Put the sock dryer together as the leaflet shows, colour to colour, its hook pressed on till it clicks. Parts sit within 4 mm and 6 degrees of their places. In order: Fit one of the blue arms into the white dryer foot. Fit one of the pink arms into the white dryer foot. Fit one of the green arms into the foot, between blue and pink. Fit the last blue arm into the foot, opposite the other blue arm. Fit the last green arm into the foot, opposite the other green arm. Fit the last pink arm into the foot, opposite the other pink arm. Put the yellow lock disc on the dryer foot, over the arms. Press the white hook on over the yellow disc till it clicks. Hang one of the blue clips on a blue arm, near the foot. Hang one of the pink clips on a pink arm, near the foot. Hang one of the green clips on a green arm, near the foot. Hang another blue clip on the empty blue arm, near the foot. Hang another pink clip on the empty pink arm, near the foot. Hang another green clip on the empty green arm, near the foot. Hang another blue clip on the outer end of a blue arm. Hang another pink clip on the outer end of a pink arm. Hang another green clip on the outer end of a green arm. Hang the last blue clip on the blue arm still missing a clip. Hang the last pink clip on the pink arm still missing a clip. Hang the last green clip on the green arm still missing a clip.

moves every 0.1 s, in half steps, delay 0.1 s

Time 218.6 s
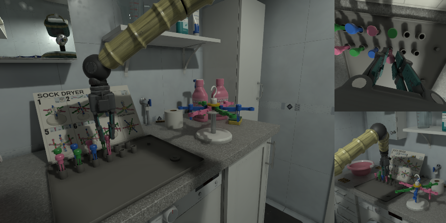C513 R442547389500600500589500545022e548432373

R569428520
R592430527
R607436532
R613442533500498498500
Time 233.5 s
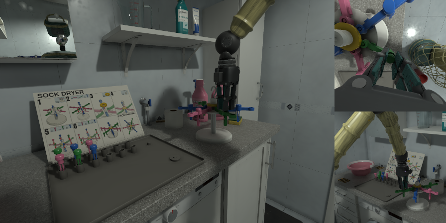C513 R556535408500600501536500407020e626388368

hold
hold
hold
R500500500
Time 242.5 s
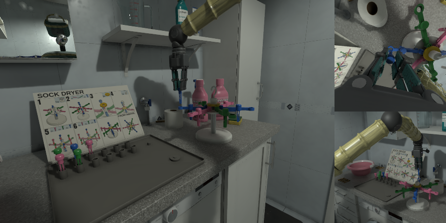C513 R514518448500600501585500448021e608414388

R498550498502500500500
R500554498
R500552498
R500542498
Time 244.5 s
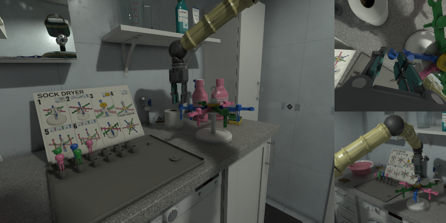C513 R511531446500600501587500450032e603419391

R411496446500478500500
R398504438500472500500
R396508436500468500500e422512485
R393512434500464500500e419516483
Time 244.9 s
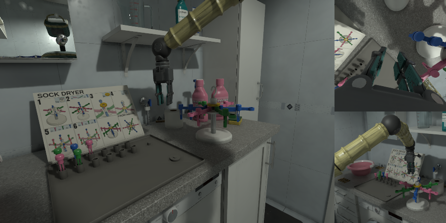C513 R490531434501600501595500468032e588421388

R393514434500460500500e422526485
R393516434498460500500e421532483
R394516436498460502500
R393518434500458502500
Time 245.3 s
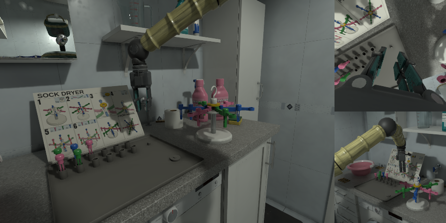C513 R466535420500600500600500498032e570428384

R395518434500460500500
R395520434500462500500
R395522434500464502500
R398524436500468502500
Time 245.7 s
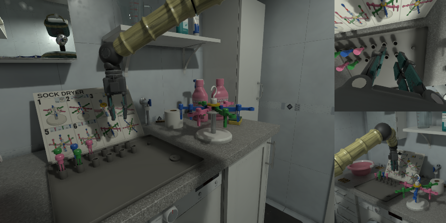C513 R443539405500600500596500528032e551438378

R405526443500472502500
R417528449500478500500
R437528459500486500500
R458526473500492502500
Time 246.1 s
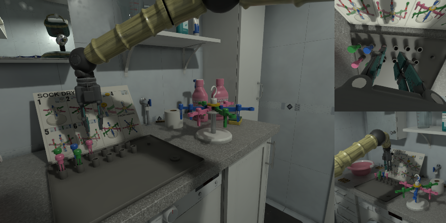C513 R424545394501600499590499544032e536450369

R478522486e478516485
R492516497
R498508500
R500504500
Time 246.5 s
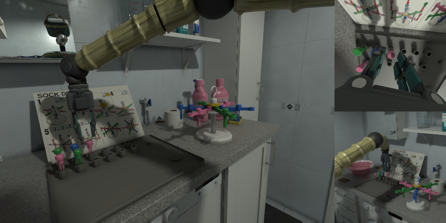C513 R421549393500600499589500545032e532453367

hold
hold
hold
R504512500
R506524499
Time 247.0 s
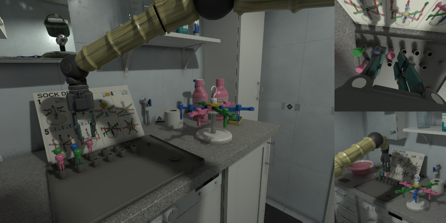C513 R421549393500600500589500545032e532453367

R504528502
R500526502
R500518500
R500510498
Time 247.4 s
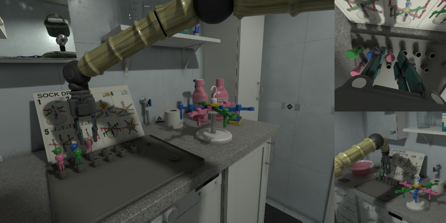C513 R422555393500600499589500545032e532456368

R500504498
hold
hold
R500498500502498500468
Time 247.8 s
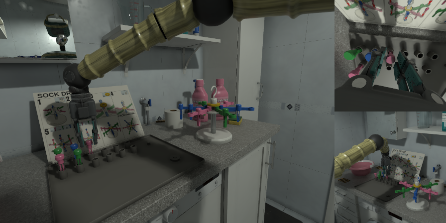C513 R422556393500600500589500545032e532456368

hold
R500498500500500500500
hold
R500500500
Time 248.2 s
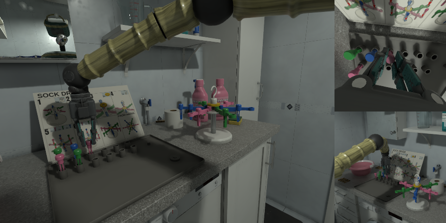C513 R422556393500600500589500546021e532456368

hold
hold
hold
R500482500
R502462500
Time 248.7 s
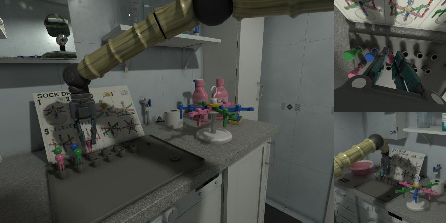C513 R422555393500600500589500546021e532455368

R506446501
R515442504
R538446516
R568456526
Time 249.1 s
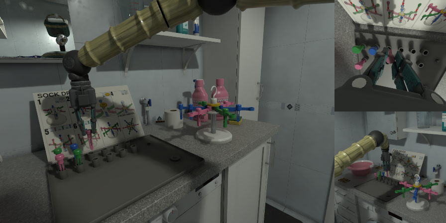C513 R426543394500600501589500545020e538446370

R591458537
R606456544e592434543
R610458545
R612460543
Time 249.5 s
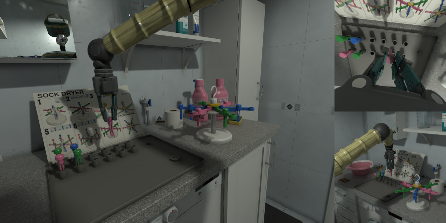C513 R448534403499600501589500546020e558432380

R612462545
R612462547498498498500
R612464547
R614466547
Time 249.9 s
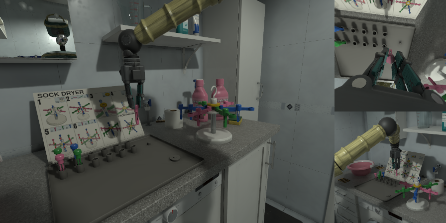C513 R472526413499600500589501546020e582423387

R614466545
R614466545e604472512
R612466547
R612466547500498498500
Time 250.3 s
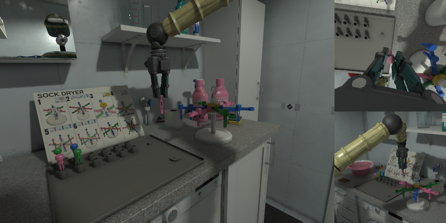C513 R497518423499600500589501546020e605418390

R614468547
R616470546
R614470547
R612470547
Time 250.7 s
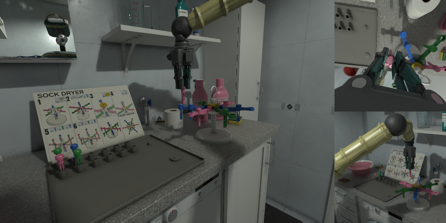C513 R522512433499600500588501547020e629417391

R614472547
R614474547
R616478546
R616480546
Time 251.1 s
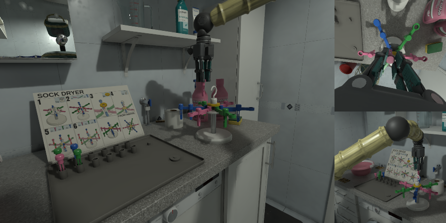C513 R547506443499600500588501547020e652420389

R614484547502498496500
R612490545
R600500540500500498500
R589508536
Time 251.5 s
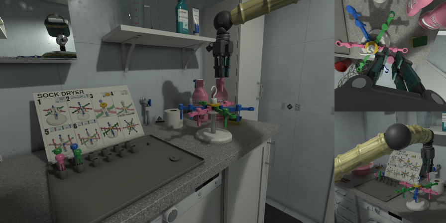C513 R571504452499600500588501548020e670426386

R570518528
R551526520
R528526513
R511522505
